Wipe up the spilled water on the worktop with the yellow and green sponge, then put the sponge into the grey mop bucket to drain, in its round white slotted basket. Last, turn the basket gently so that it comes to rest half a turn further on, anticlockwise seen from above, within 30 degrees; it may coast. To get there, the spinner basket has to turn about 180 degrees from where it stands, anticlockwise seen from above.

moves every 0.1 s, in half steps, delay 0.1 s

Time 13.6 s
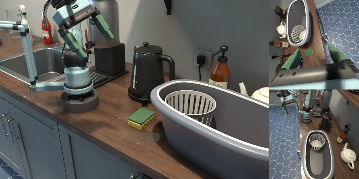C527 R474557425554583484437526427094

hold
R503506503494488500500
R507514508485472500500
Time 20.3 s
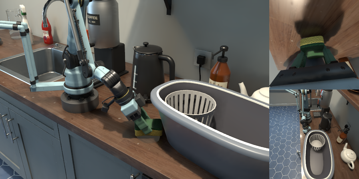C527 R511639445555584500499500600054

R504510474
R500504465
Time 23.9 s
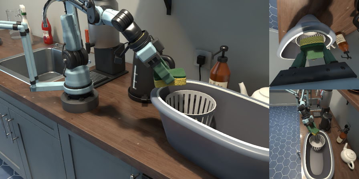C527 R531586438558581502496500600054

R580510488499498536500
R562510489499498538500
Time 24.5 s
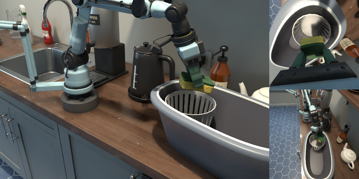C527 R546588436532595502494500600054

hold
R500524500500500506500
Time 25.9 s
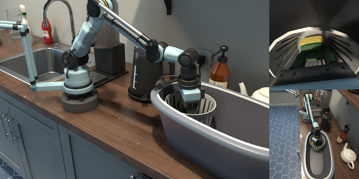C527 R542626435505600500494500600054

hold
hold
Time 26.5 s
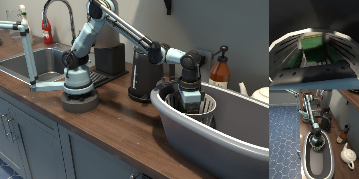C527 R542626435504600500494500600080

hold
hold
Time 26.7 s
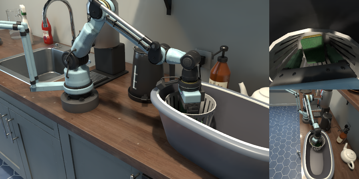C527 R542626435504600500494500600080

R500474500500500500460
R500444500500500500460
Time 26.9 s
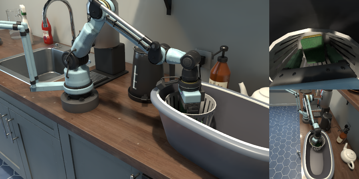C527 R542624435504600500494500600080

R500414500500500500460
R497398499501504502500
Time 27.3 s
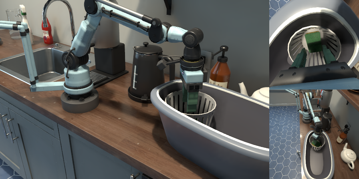C527 R540602434503600500504500600040

R469442474501562502460
R463470468501576502500
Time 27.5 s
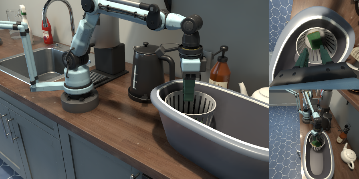C527 R538597432502600500521500598040

R460488464501580502500
R460498466501578504500
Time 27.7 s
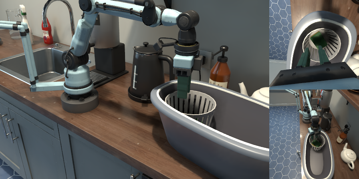C527 R533596427501600500555500583009

R464510471501568504500
R473522479501552502500
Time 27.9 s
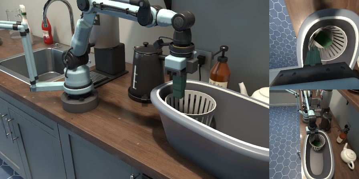C527 R530596425500600500570500571000

R486532490500528500500
R497536497
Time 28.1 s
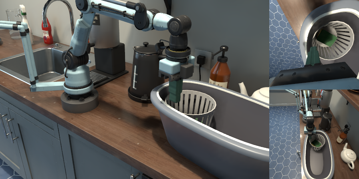C527 R528601424500600500579500562000

R500534500
R500528500
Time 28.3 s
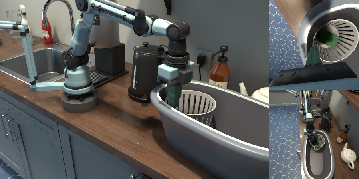C527 R528604424500600500579500562000

R500516500
hold
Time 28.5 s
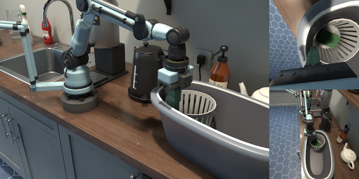C527 R528605424500600500579500562000

hold
R508504491500484500500
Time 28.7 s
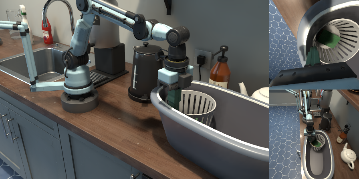C527 R528605424500600500579500562000

R516504485500466500500
R523504480500454500500
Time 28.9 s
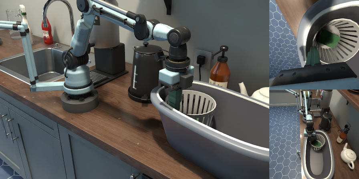C527 R529605422500600500571500571000

R528504481500446500500
R534504481500438500500
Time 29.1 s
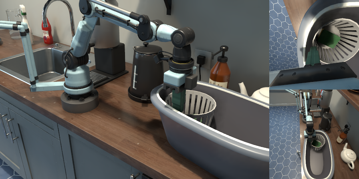C527 R532605420500600500556500583000

R539504484500432500500
R546504488500426500500
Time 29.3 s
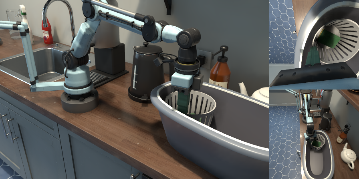C527 R536605418500600500534500594000

R550504493500422500500
R552504501500416500500
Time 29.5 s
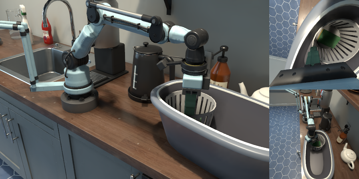C527 R541605417500600500507500600000

R555504508500412500500
R556504518500408500500
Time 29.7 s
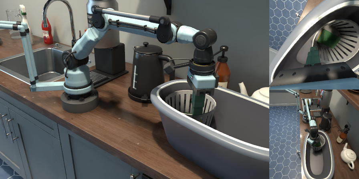C527 R548605418500600500467500594000

R553504528500408500500
R547504536500406500500
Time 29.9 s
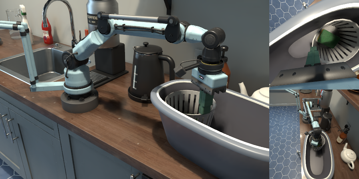C527 R554605421500600500438500578000

R541504544500406500500
R534504550500408500500
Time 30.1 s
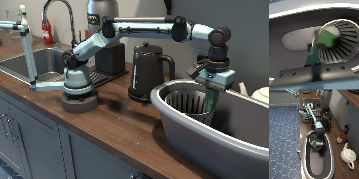C527 R557605424500600500420500560000

R525504553501410502500
R514504552501414502500
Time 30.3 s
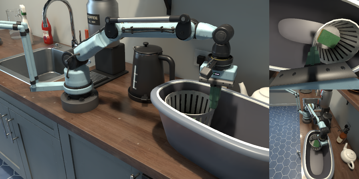C527 R560605431500600500403500524000

R508504552500416500500
R498504549500422500500
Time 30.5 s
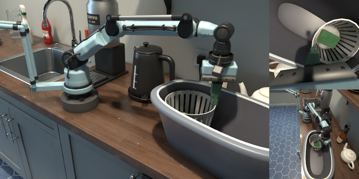C527 R561605435500600500400500501000

R493504546500428500500
R489504539500436500500
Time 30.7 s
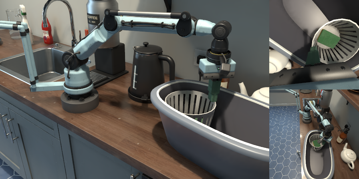C527 R560605440500600500403500475000

R486504536500440500500
R486504529500448500500
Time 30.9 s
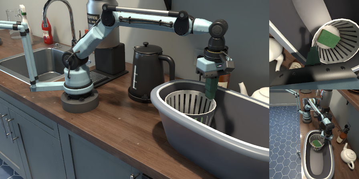C527 R559605443500600500411500455000

R486504523500458500500
R491504513500476500500
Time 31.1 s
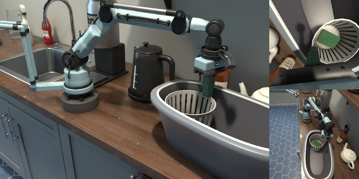C527 R557605446500600500420500440000

hold
hold
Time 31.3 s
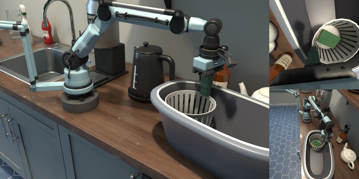C527 R557605446500600500421500439000

hold
R497478499
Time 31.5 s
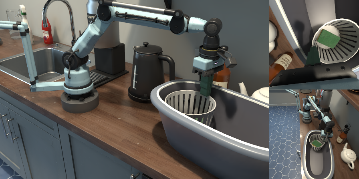C527 R557605446500600500421500439000

R492452496499500498500
R480436489495502489500
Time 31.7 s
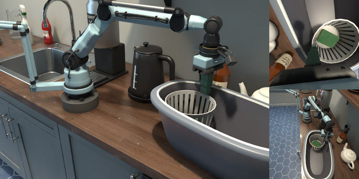C527 R556600446501600500421500439000

R468434485489504478540
R457440484484508467540
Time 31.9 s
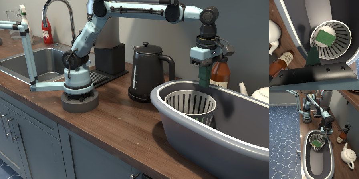C527 R553593444508600496420504440000

R453448483480510462540
R450452482479510460540
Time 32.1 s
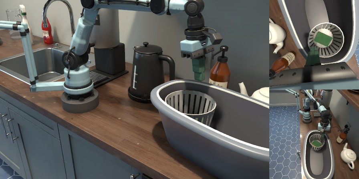C527 R546586442525596486419513443019

R449452482479510460540
R451454484481508464540
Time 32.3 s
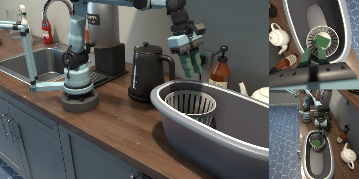C527 R542582441535591480419519444041

R462462486485508471540
R476474491490506482539
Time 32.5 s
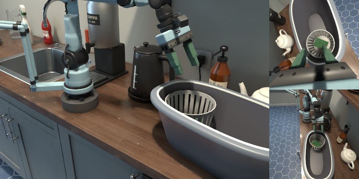C527 R537577439546584472420525445077

R488488495495502491500
hold
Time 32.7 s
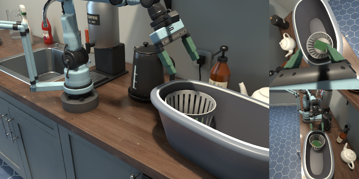C527 R536576439548583471421526445094

hold
hold
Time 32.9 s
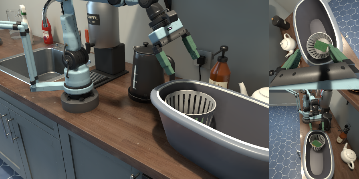C527 R536576439548583471421526445094

hold
hold
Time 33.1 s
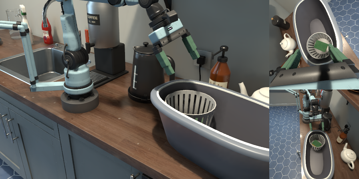C527 R536576439548583471421526445094

hold
hold
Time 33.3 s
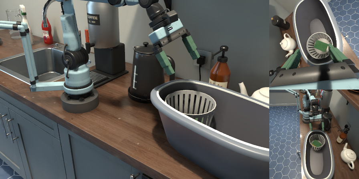C527 R536576439548583471421526445094

hold
hold
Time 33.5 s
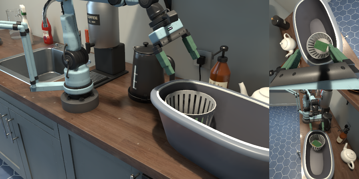C527 R536576439548583471421526445094

hold
hold
